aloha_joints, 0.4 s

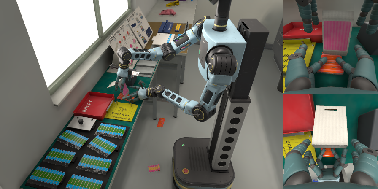R joints 51 -2 -37 64 22 -102 139, 575 -53 892, 13 -4 -99, -26 -97 0, 98, tips 19 -58 131, 19 57 131, -19 66 131, -19 -64 132. L joints 4 1 -44 87 -56 -35 155, 538 -28 829, 93 -20 -30, -21 -98 0, 112, tips 19 66 131, 19 -66 131, -19 -17 130, -19 21 129. Torso joints 712. Base. Camera 335 1083 1675, 9 -79 -60, -100 -8 -3
[0.073, 0.026, -0.762, 1.519, -0.981, -0.608, 2.705, 1.00, 0.019, 0.066, 0.131, 0.019, -0.066, 0.131, -0.019, -0.017, 0.130, -0.019, 0.021, 0.129, 0.889, -0.040, -0.648, 1.116, 0.378, -1.781, 2.431, 0.88, 0.019, -0.058, 0.131, 0.019, 0.057, 0.131, -0.019, 0.066, 0.131, -0.019, -0.064, 0.132, 0.712, 0.000, 0.000, 0.000]

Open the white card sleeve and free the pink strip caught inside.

[0.071, 0.023, -0.762, 1.508, -0.980, -0.604, 2.714, 1.00, 0.019, 0.066, 0.132, 0.019, -0.065, 0.132, -0.019, -0.012, 0.129, -0.019, 0.023, 0.130, 0.915, -0.053, -0.637, 1.091, 0.376, -1.793, 2.442, 0.88, 0.019, -0.058, 0.131, 0.019, 0.058, 0.131, -0.019, 0.066, 0.131, -0.019, -0.066, 0.131, 0.712, 0.000, 0.000, 0.000]
